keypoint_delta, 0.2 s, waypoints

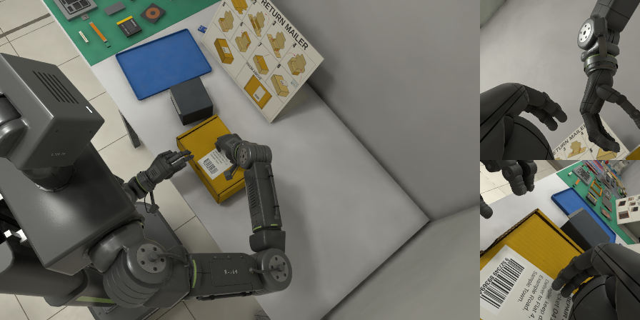R 68 1085 443, -1 100 2, -58 -2 82, 39, tips 5 10 104, 17 62 105, 4 63 105, -11 63 102, -23 64 92. L -48 1067 411, 77 32 56, -28 95 -15, 50, tips 12 -8 104, 20 -71 105, 5 -71 105, -9 -33 55, -18 -33 50. Base. Camera 1934, 10 93 36, 99 -11 0

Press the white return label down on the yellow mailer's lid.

R482505488496499505502499497t507506500i500500500m500501500r500500500l500500500 L486489515499503501502495502t500502500i500499500m500499500r500500499l500500500 B500500500
